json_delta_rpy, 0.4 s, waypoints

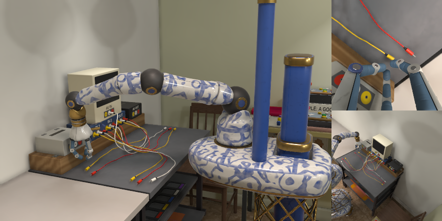R 648 190 66, 3 -18 -98, -15 97 -18, 13, tips 0 -10 137, 15 9 147, -15 8 147. Base. Camera -211 1329 608, 38 -89 -25, -92 -39 -2

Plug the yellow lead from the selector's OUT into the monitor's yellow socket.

{"arm": {"position": {"x": -0.1, "y": 0.1, "z": 0.1}, "rotation": {"roll": 0.0, "pitch": 0.1, "yaw": -0.1}, "grip": 0.15, "thumb": {"thumb_x": 0.0, "thumb_y": -24.1, "thumb_z": 9.5}, "index": {"index_x": -5.0, "index_y": -3.0, "index_z": 0.0}, "middle": {"middle_x": 4.0, "middle_y": -2.0, "middle_z": 0.0}}, "base": {"forward": 0.1, "left": 0.0, "turn_left": 0.0}}
